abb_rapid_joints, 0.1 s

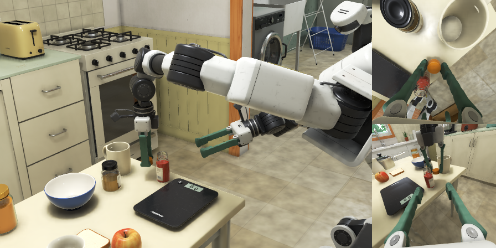R joints 85 4 -79 107 7 -54 -135, 576 237 94, 63 72 -28, 75 -66 0, 66. L joints 149 31 -122 71 -76 23 -19, 710 370 66, 1 0 -100, 55 -84 1, 37. Torso joints 248. Camera -195 1300 723, 57 -72 -38, -79 -61 -3
T_ROB_R: MoveAbsJ [85.5,4.2,-79.1,107.0,7.5,-53.5,-134.7], vmax, fine, tool0;
T_ROB_R: g_MoveTo 66.5;
T_ROB_L: MoveAbsJ [148.9,31.0,-121.7,71.0,-75.5,22.9,-18.5], vmax, fine, tool0;
T_ROB_L: g_MoveTo 37.5;
Set_torso [247.6];

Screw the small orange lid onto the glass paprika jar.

T_ROB_R: MoveAbsJ [85.5,4.2,-79.1,106.9,7.4,-53.5,-134.6], vmax, fine, tool0;
T_ROB_L: MoveAbsJ [153.4,29.8,-124.2,70.4,-77.1,27.4,1.1], vmax, fine, tool0;
T_ROB_L: g_MoveTo 23.2;
